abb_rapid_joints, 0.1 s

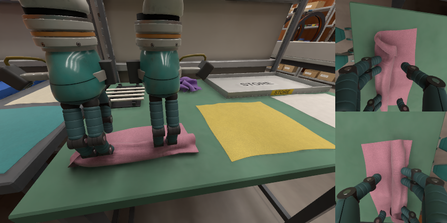R joints 104 39 -97 108 93 -66 -95, 387 -29 42, 3 0 -100, -100 -6 -3, 38, tips 0 -28 145, 12 27 147, -12 27 147. L joints 97 48 -91 115 -92 73 91, 380 79 43, 3 1 -100, 100 6 3, 38, tips 0 28 145, 12 -27 147, -12 -27 147. Torso joints 482. Base. Head -9 31. Camera 197 -13 200, 84 -13 -52, -15 -99 0
T_ROB_R: MoveAbsJ [104.3,39.0,-97.3,108.1,93.1,-66.2,-94.6], vmax, fine, tool0;
T_ROB_R: g_MoveTo 38.2;
T_ROB_R: Set_thumb [0.0,-28.2,145.4];
T_ROB_R: Set_index [11.5,27.2,146.5];
T_ROB_R: Set_middle [-11.5,27.1,146.8];
T_ROB_L: MoveAbsJ [96.8,47.6,-90.6,114.8,-92.0,72.8,90.6], vmax, fine, tool0;
T_ROB_L: g_MoveTo 37.9;
T_ROB_L: Set_thumb [0.0,28.3,145.2];
T_ROB_L: Set_index [11.5,-26.6,146.8];
T_ROB_L: Set_middle [-11.5,-26.9,146.8];
Set_torso [482.4];
Set_base [0.0,0.0,0.0];
Set_head [-8.5,31.4];

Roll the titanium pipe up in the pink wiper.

T_ROB_R: MoveAbsJ [104.6,39.0,-97.2,107.6,92.8,-66.4,-94.8], vmax, fine, tool0;
T_ROB_R: Set_thumb [0.0,-27.8,145.6];
T_ROB_R: Set_index [11.5,27.6,146.4];
T_ROB_R: Set_middle [-11.5,26.8,146.8];
T_ROB_L: MoveAbsJ [96.9,47.7,-90.5,114.2,-92.1,72.9,90.1], vmax, fine, tool0;
T_ROB_L: g_MoveTo 38.5;
T_ROB_L: Set_thumb [0.0,28.3,145.1];
T_ROB_L: Set_index [11.5,-26.5,146.7];
T_ROB_L: Set_middle [-11.5,-26.7,146.8];
Set_base [-0.1,-0.1,0.0];
